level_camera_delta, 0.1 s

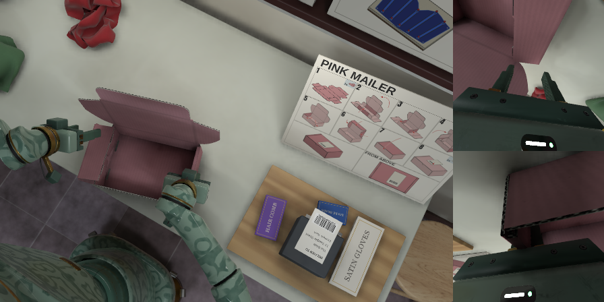R -105 1114 207, 10 88 46, -97 -1 24, 10. L -372 1000 304, 35 84 42, -93 27 24, 58. Base. Camera 1135, -1 97 24, 100 1 0

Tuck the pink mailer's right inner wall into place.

R497500511503501500498 L490506509499501494500 B500500500
